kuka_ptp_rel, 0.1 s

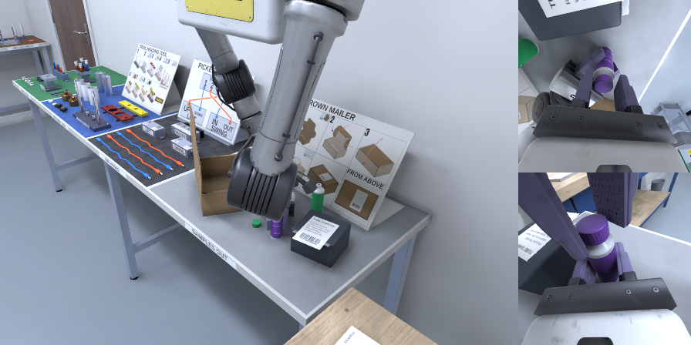R joints -28 3 -58 35 14 68 154, -66 17 49, 70 69 -18, 70 -71 0, 33. L joints 24 1 -141 101 14 -82 -135, -68 15 112, 0 0 -100, 99 -10 0, 36. Torso joints 676. Base. Camera 530 619 688, -58 -65 -49, -75 66 0

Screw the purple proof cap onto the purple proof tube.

R: PTP_REL {A1 0.14, A2 -0.11, A3 0.00, A4 -0.39, A5 0.00, A6 0.20, A7 0.09}
R: GRIP(28.3)
L: PTP_REL {A1 -2.56, A2 2.45, A3 3.74, A4 -0.32, A5 -2.30, A6 -0.63, A7 6.89}
